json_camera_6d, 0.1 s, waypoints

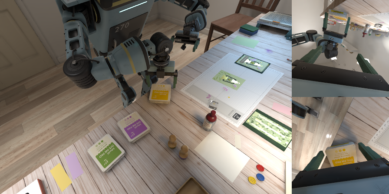R 75 -60 730, 8 67 73, 98 7 -17, 110. L 171 -240 734, -41 71 -58, 91 25 -34, 110. Camera 1285, -9 -66 -74
{"right": {"position": [0.075, -0.060, 0.730], "rotation": [0.164, -0.737, 0.656, 0.983, 0.065, -0.172], "gripper": 0.110}, "left": {"position": [0.171, -0.240, 0.734], "rotation": [0.096, 0.665, 0.741, 0.908, 0.246, -0.339], "gripper": 0.110}}

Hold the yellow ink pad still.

{"right": {"position": [0.074, -0.058, 0.732], "rotation": [0.148, -0.738, 0.658, 0.985, 0.053, -0.163], "gripper": 0.110}, "left": {"position": [0.171, -0.241, 0.734], "rotation": [0.096, 0.654, 0.751, 0.907, 0.254, -0.337], "gripper": 0.110}}
